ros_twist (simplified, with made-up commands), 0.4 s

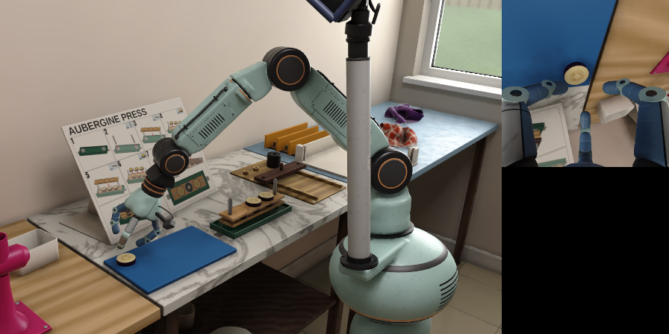R 388 523 64, 29 35 -89, 34 83 44, 58, tips 0 -37 139, 32 19 139, -32 18 139. Base. Camera -595 1218 721, 60 -72 -36, -75 -65 5

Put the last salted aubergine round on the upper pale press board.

twist: {linear: {x: 0.001, y: -0.001, z: -0.014}, angular: {x: -0.14, y: 0.12, z: 0.00}}
gripper: {position: 0.057}
thumb: {thumb_x: 0.000, thumb_y: 0.000, thumb_z: 0.000}
index: {index_x: 0.000, index_y: 0.000, index_z: 0.000}
middle: {middle_x: 0.000, middle_y: 0.000, middle_z: 0.000}
cmd_vel: {linear: {x: 0.000, y: 0.000}, angular: {z: 0.000}}
